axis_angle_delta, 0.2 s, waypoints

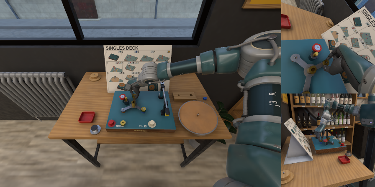R 568 -104 883, -1 -1 -100, 91 42 -1, 11, tips 14 29 125, 15 65 125, 7 45 63, -10 43 57, -22 42 52. Base. Camera 132 -25 1345, 68 -18 -71, -26 -97 0

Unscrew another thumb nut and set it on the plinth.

position: 0.0 -0.1 -0.1; rotation: 0.02 0.03 -1.00 2.2; gripper: 0.0; thumb: 0.0 0.3 -0.1; index: 0.0 -0.2 -0.1; middle: 0.0 0.0 0.0; ring: 0.0 0.0 0.0; little: 0.0 0.0 0.0
base: 0.0 0.0 0.0
